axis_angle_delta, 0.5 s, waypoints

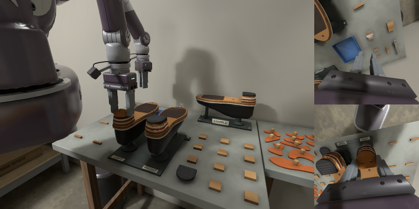R 281 44 167, -1 0 -100, -52 85 1, 55. L 497 304 178, 0 0 -100, 5 100 0, 24. Base. Camera 107 -452 359, 50 80 -32, 85 -53 -1

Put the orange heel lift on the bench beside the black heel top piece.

right position: 3.8 -6.9 4.2; rotation: -0.73 0.68 0.07 0.1; gripper: 4.5
left position: -0.1 0.0 0.0
